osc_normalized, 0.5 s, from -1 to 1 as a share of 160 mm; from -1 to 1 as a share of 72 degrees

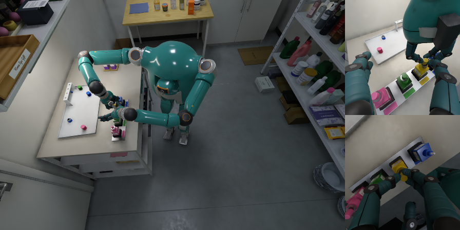R 333 -321 988, -20 -3 -98, -97 15 19, 4, tips 0 -12 145, 12 7 146, -12 13 147. L 408 -294 1034, -16 -87 -47, -97 22 -7, 126, tips 0 75 145, 12 -74 147, -12 -74 147. Base. Camera 793 305 1874, -48 -21 -85, -32 95 -5

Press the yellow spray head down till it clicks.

[0.000, 0.001, 0.003, 0.000, 0.000, 0.000, 1.00, 0.000, 0.000, 0.000, 0.000, 0.000, 0.000, 0.000, 0.000, 0.000, -0.024, -0.193, -0.133, 0.000, 0.000, 0.000, -1.00, 0.000, 0.000, 0.000, 0.000, 0.000, 0.000, 0.000, 0.000, 0.000, 0.000, 0.000, 0.000]
